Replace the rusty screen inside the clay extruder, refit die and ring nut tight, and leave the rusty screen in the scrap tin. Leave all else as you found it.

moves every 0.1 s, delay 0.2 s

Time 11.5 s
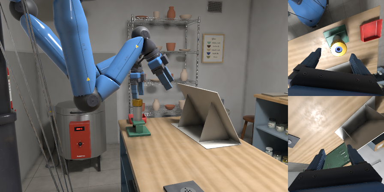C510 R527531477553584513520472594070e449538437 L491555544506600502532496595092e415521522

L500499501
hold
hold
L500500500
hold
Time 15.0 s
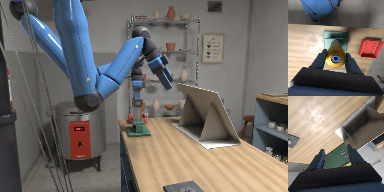C510 R527531477553584513520472594070e449538437 L489565546500600500474500597059e414521523

L500499500500447500500
L500499500500447500500
L500499500500447500500
L500499500500447500500
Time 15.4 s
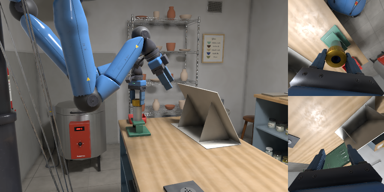C510 R527531477553584513520472594070e449538437 L489565546500600500412500548059e414521523

L500500500500448500500
L500500501500448500500
L499499501500447500500
L499499501500446500500
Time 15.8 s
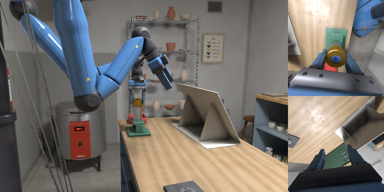C510 R527531477553584514520472594070e449538437 L490565546500600500404500471059e415521523

L499499500500447500500
L499499500500447500500
L499499500500447500500
L499500500500451500511
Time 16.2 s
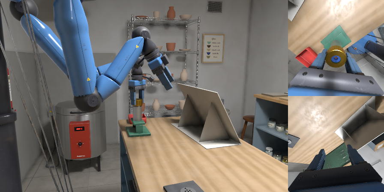C510 R527531477552584513520472594070e449538437 L490565546500600500455500411059e414521523

L499500500500470500500
L499500500500494500500
L499500500500521500500
L500499500500542500500
